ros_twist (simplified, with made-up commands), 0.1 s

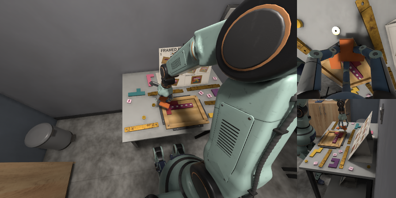R 389 53 80, 1 1 -100, 45 -89 0, 41, tips 0 -27 146, 24 14 147, -27 15 147. Base. Camera 45 201 656, 52 -7 -85, -14 -99 0

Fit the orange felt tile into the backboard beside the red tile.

twist: {linear: {x: -0.187, y: -0.114, z: -0.012}, angular: {x: 0.02, y: 0.01, z: -1.62}}
gripper: {position: 0.027}
thumb: {thumb_x: 0.000, thumb_y: 0.000, thumb_z: 0.000}
index: {index_x: 0.000, index_y: 0.000, index_z: 0.000}
middle: {middle_x: 0.000, middle_y: 0.000, middle_z: 0.000}
cmd_vel: {linear: {x: 0.000, y: 0.000}, angular: {z: 0.00}}
